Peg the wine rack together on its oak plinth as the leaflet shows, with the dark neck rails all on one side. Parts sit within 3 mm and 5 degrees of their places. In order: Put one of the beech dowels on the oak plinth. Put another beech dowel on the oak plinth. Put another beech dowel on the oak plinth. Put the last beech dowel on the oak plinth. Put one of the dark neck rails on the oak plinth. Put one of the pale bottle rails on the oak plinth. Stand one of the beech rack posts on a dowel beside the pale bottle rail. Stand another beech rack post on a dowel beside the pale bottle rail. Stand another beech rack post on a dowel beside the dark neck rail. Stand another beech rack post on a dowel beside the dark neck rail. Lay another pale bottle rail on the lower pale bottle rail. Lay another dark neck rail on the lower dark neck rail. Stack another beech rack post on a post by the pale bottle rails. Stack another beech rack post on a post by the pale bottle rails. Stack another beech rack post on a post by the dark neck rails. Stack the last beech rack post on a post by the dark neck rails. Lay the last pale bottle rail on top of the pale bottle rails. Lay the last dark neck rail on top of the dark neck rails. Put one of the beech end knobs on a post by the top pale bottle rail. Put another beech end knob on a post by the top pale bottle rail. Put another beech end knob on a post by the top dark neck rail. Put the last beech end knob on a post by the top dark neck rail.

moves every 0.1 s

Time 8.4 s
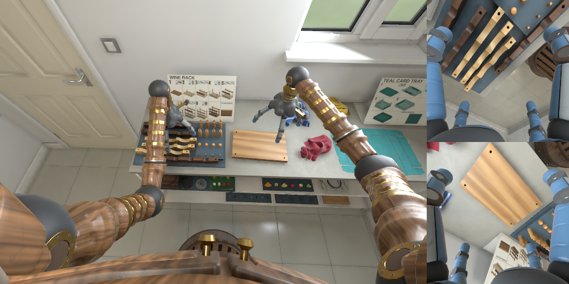C559 R580697401500600500401500511195t500390679i609500679m500609679r391500679e619633304 L447705392500600500599500489195t500610679i610500679m500390679r390500679e444668292 E506559

R499499499 L499499499
R497500492500502500500t500506500i494500500m500494500r506500500 L493499499
R495501481500505500500t500512500i489500500m500489500r511500500 L484499500
R491502468500510500500t500511500i489500500m500489500r511500500 L472498502
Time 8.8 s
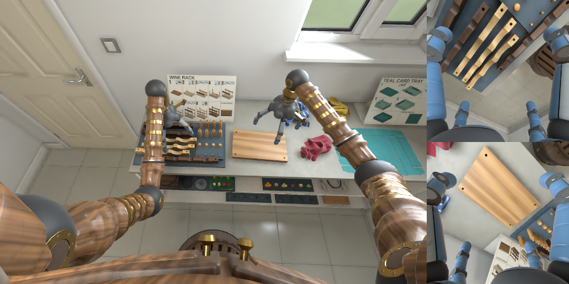C559 R578698395500600500401500517181t500400679i601500679m500601679r399500679e620635301 L442705392500600500599500489195t500610679i610500679m500390679r390500679e443667292 E506559

R487504456500515500500t500508500i489500500m500489500r511500500 L461497503
R486505452500517500500t500505500i489500500m500489500r511500500 L455498503
R486505453499518500500t500505500i489500500m500489500r511500500e492526467 L453498503
R487505456499519499500t500506500i489500500m500489500r511500500e493521470 L452497504
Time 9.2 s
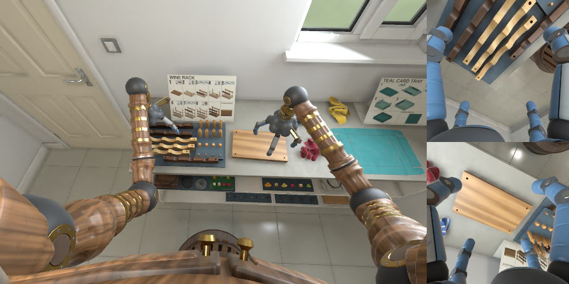C559 R573700376500600501410499543160t500408679i587500679m500587679r413500679e618648284 L423704394500600500599500489195t500610679i610500679m500390679r390500679e438666296 E506559

R488505457499519499500t500507500i489500500m500489500r511500500e502511473 L452498505
R488505457498518500500t500508500i489500500m500489500r511500500e514500477 L454498505
R489505456498518500500t500508500i489500500m500489500r511500500e521494480 L456497505
R489505453498518500500t500509500i489500500m500489500r511500500e524491481 L463497503
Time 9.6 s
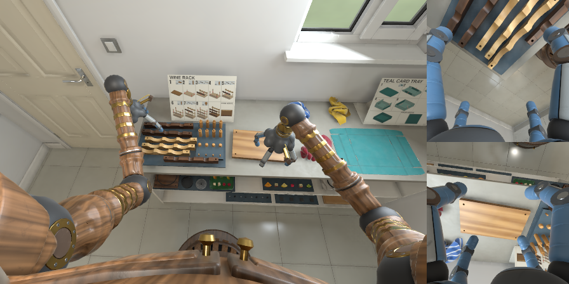C559 R568702357501600501426500567136t500418679i574500679m500574679r426500679e622651271 L402704397501600499599499489195t500610679i610500679m500390679r390500679e432663301 E506559

R487505451499517501500t500509500i489500500m500489500r511500500e525488482 L473497501
R489504457499514501500t500509500i488500500m500488500r512500500e523486487 L484498500
R493504467498510501500t500509500i488500500m500488500r512500500e513492491
R496503480498506500500t500510500i488500500m500488500r512500500e504498494
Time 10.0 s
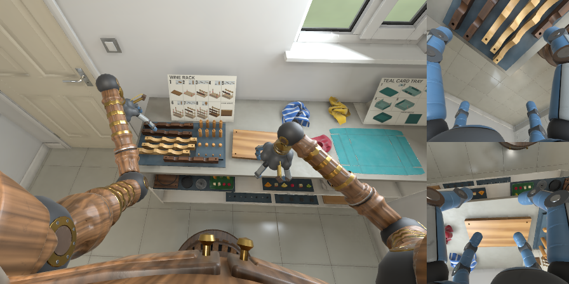C558 R563704341500600501440499580110t500430679i560500679m500560679r440500679e632647263 L397703398500600500599500489195t500610679i610500679m500390679r390500679e429662303 E506559

R498501491498502500500t500512500i487500500m500487500r513500500
Rt500512500i487500500m500487500r513500500
Rt500513500i487500500m500487500r513500500
Rt500513500i487500500m500487500r513500500
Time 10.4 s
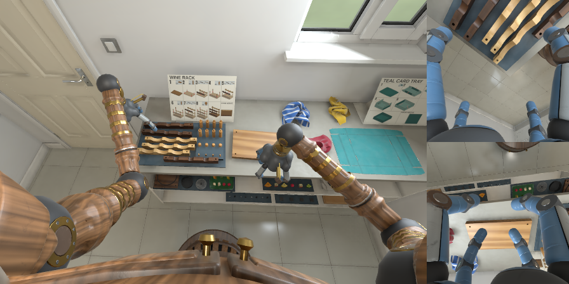C559 R563704339500600500441500580079t500446679i544500679m500544679r456500679e632647262 L397704398500600500599500489195t500610679i610500679m500390679r390500679e430662303 E506559

Rt500513499i487500499m500487499r513500499
Rt500513499i486500499m500486499r514500499
R501499497t500513500i487500500m500487500r513500500 L500498497
Rt500512500i488500500m500488500r512500500
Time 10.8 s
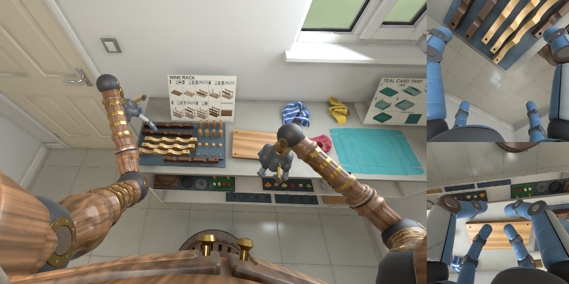C559 R563704339500600500441500580046t500462679i528500679m500528679r472500679e632647262 L397703397500600500599500489195t500610679i610500679m500390679r390500679e430662303 E506559

Rt500512500i489500500m500489500r511500500
Rt500512500i494500500m500494500r506500500
Rt500512500i495500499m500495499r505500499
Rt500504498i492500496m500492496r508500496
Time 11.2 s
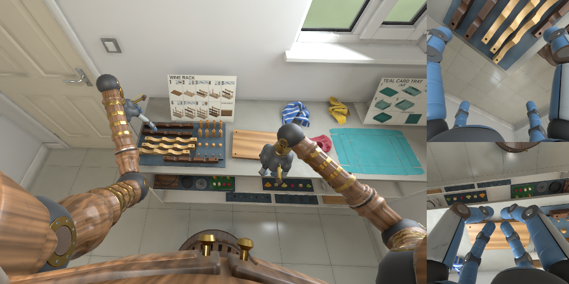C559 R563704339500600500441500580022t500477679i520500679m500520679r480500679e632647262 L397703397500600500599500489195t500610679i610500679m500390679r390500679e430662303 E506559

Rt500501500i498500500m500498500r502500500 B504506501
Rt500501500i499500500m500499500r501500500 B511516503
Rt500510496i489500494m500489494r511500494 B518527504
Rt500501500i501500500m500501500r499500500 B525537506
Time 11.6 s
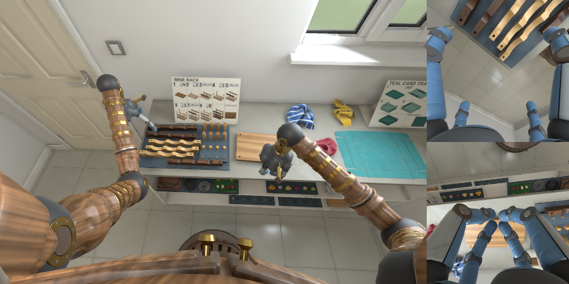C558 R562704340500600500441500580010t500483676i512500675m500512675r488500675e631647263 L395703399499600500599501489195t500610679i610500679m500390679r390500679e429662303 E506559

Rt500500501i499500500m500499500r501500500 L494503502 B530545508
Rt500503498i494500497m500494497r506500497 B532549509
Rt500499500i502500501m500502501r498500501 B533550509
Rt500500502i506500503m500506503r494500503 B532548508
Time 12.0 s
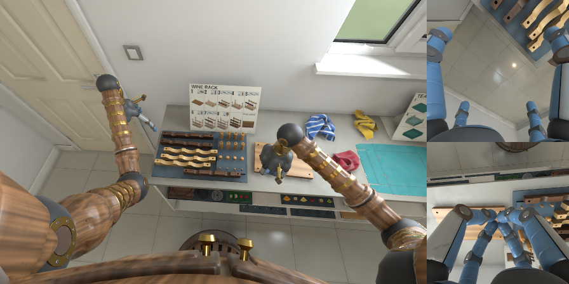C559 R564704339501600500441501580012t500482677i513499676m500514676r487499676e635647259 L397704397500600500599500489195t500610679i610500679m500390679r390500679e433662300 E506559

Rt500498503 B529543507
B525537506
B519528505
B512518504
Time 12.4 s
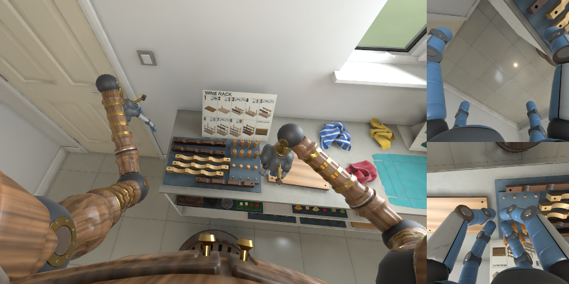C559 R564704338501600499441501580018t500481679i519500679m500519679r481500679e635647259 L398704396500600500599500489195t500610679i610500679m500390679r390500679e432663300 E506559

hold
hold
hold
hold
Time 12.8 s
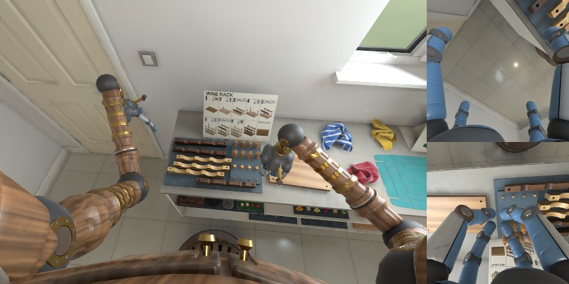C558 R563704339500600500441500580018t500481679i519500679m500519679r481500679e631647262 L397703397500600500599500489195t500610679i610500679m500390679r390500679e429663303 E506559

hold
hold
hold
hold
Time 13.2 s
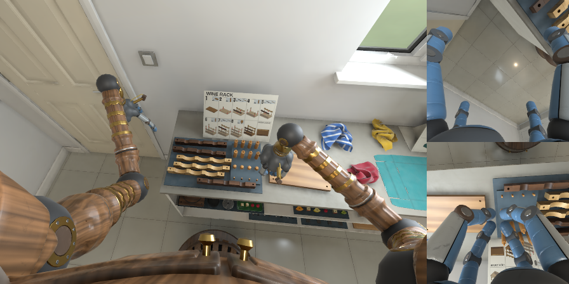C559 R563704339500600500441501580018t500481679i519500679m500519679r481500679e632647262 L397704397500600500599500489195t500610679i610500679m500390679r390500679e430662302 E506559

hold
hold
E498500
E481498
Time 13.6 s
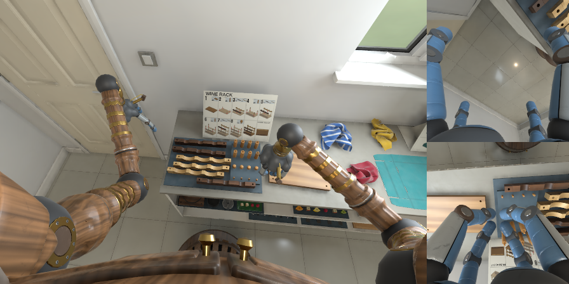C558 R562704340500600500440500580018t500481679i519500679m500519679r481500679e631647263 L395703396500600500600500490195t500610679i610500679m500390679r390500679e429663302 E506559

E454495
E427492
E416491
E427492
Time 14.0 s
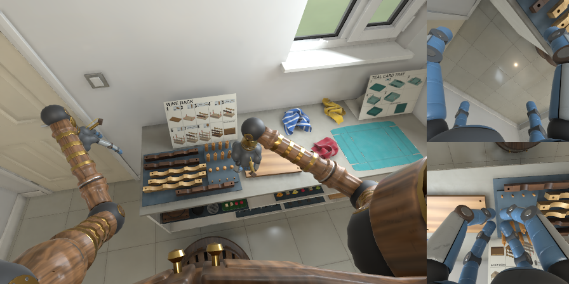C557 R529705353500600500419500559018t500481679i519500679m500519679r481500679e618647300 L353704358500600500598500520195t500610679i610500679m500390679r390500679e413663278 E489557

hold
hold
hold
hold
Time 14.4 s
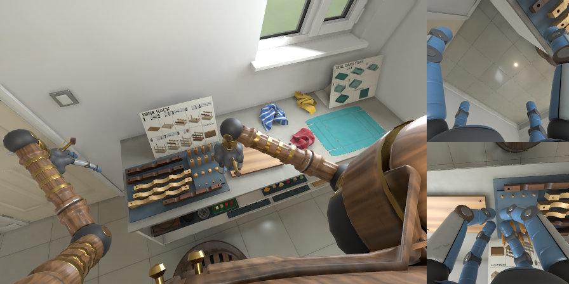C556 R516705355500600500413500550018t500481679i519500679m500519679r481500679e610648312 L340704341500600500595500530195t500610679i610500679m500390679r390500679e408663268 E482556

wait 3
R500500499 L500500499
R500504499e498505502 L500504499e499504502
R500511499e498513502 L500511499e499511502
R500518499e499519501 L501518499e499517502
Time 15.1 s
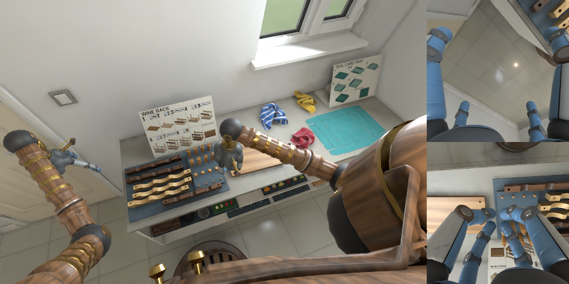C556 R516705355500600500413500550018t500481679i519500679m500519679r481500679e609648312 L340704341500600500595500530195t500610679i610500679m500390679r390500679e408663268 E482556

R501523499e499521500 L501523499e500519501
R501525499e499521500 L500524499e500520501
R500523499e499521501 L500522499e499520501
R500520499e499520502 L501520499e499520502
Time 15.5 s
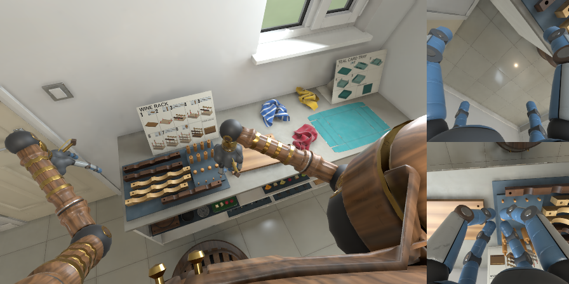C556 R516707355500600500413500550018t500481679i519500679m500519679r481500679e610649312 L340706341500600500595500530195t500610679i610500679m500390679r390500679e408664267 E482556

R500519498e499520502 L500520499e499519502
R500519499e498520501 L500519499e499519502
R500519499e498520501 L500518499e499519502
R501519499e499520501 L501518499e499519502
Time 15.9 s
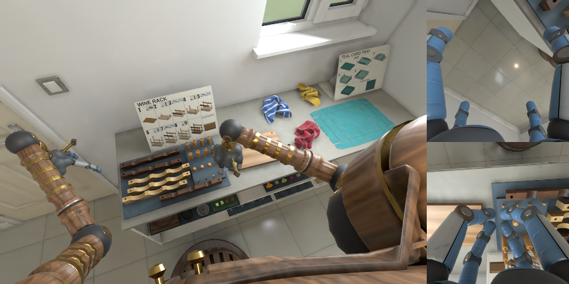C556 R516707355500600500413500550018t500481679i519500679m500519679r481500679e610648312 L340706341500600500595500530195t500610679i610500679m500390679r390500679e409663268 E482556

R501518499e499520502 L501518499e499519502
R500516499e498520503 L500516499e498519502
R500510499e498517503 L500510499e498515503
hold
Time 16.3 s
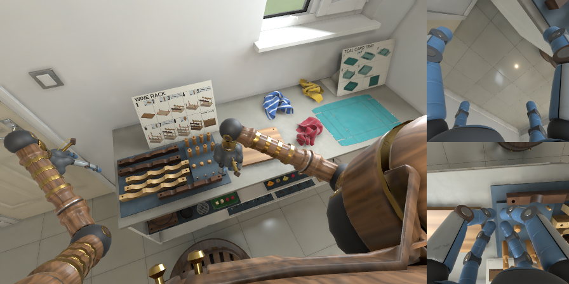C556 R516705355500600500413500550018t500481679i519500679m500519679r481500679e610648312 L340704341500600500595500530195t500610679i610500679m500390679r390500679e408663268 E482556

hold
hold
hold
hold
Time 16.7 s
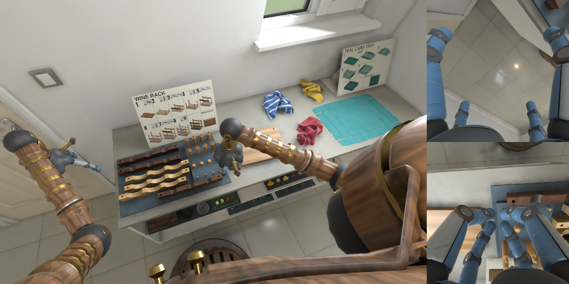C556 R516705355500600500413500550018t500481679i519500679m500519679r481500679e610648312 L340704341500600500595500530195t500610679i610500679m500390679r390500679e408663268 E482556

R489502495t500504500i496500500m500496500r504500500 L500500499
R477504490500499500500t500506500i495500500m500495500r505500500
R465505485t500506500i494500500m500494500r506500500
R456506482500499500500t500503499i495500498m500495498r505500498e468506520
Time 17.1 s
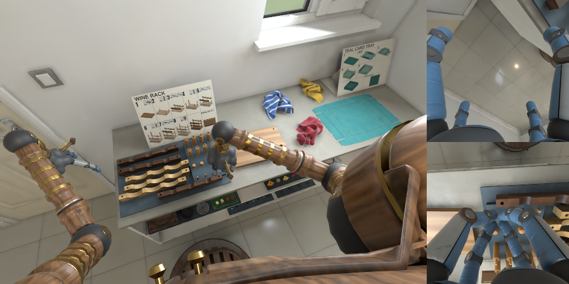C556 R506706351500600500413501549008t500486679i515500679m500515679r485500679e602651315 L340704341500600500595500530195t500610679i610500679m500390679r390500679e408663268 E482556

R452507480500498500500t500508495i487500493m500487493r513500493e466500527
R451506480501497501500t500501500i498500500m500499500r502500500e462504520
R452506480501498501500i500500501m500500501e459510510
R455506480500499501500e459511506
